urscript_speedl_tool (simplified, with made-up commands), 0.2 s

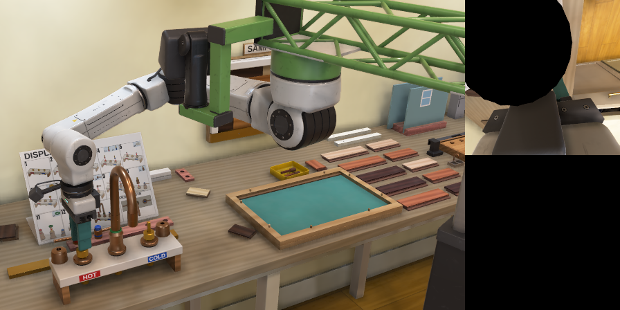R -324 745 1153, 0 100 0, 54 0 -84, 36. Base. Camera 1670, 1 41 91, 100 -3 0

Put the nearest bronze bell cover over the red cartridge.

speedl(in_tool([-0.055, -0.035, -0.097, 0.01, 0.00, -0.18]), a=5)
rq_move(117)
set_base([0.000, 0.000, 0.00])
